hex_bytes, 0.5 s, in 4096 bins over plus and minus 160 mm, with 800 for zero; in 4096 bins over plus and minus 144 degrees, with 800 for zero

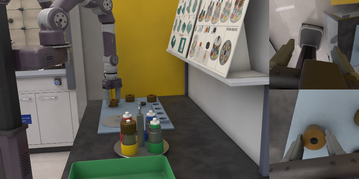R -132 405 1459, -1 100 -1, 81 1 59, 52. L -428 211 1629, 0 100 0, 96 0 -29, 94. Base. Camera 442, -1 23 97, 100 4 0

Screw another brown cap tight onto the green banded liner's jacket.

4177D65627FE7FE6BB8EC7FC8017FE800800800000800800800
